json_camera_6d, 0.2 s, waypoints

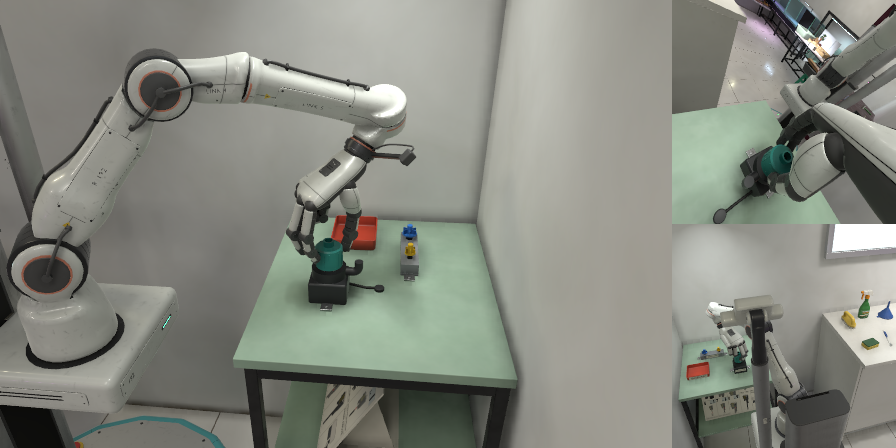R -14 47 1040, 2 88 47, -90 22 -38, 51, tips 22 30 177, 34 102 178, 9 102 178, -14 57 93, -30 55 84. Camera 1465, -1 -88 -47
{"arm": {"position": [-0.014, 0.047, 1.040], "rotation": [0.438, 0.415, -0.798, -0.899, 0.217, -0.380], "gripper": 0.051, "thumb": [0.022, 0.030, 0.177], "index": [0.034, 0.102, 0.178], "middle": [0.009, 0.102, 0.178], "ring": [-0.014, 0.057, 0.093], "little": [-0.030, 0.055, 0.084]}}

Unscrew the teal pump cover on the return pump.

{"arm": {"position": [-0.015, 0.048, 1.040], "rotation": [0.640, 0.347, -0.685, -0.768, 0.315, -0.558], "gripper": 0.033, "thumb": [0.024, 0.060, 0.169], "index": [0.032, 0.090, 0.175], "middle": [0.009, 0.090, 0.174], "ring": [-0.014, 0.057, 0.089], "little": [-0.029, 0.056, 0.080]}}
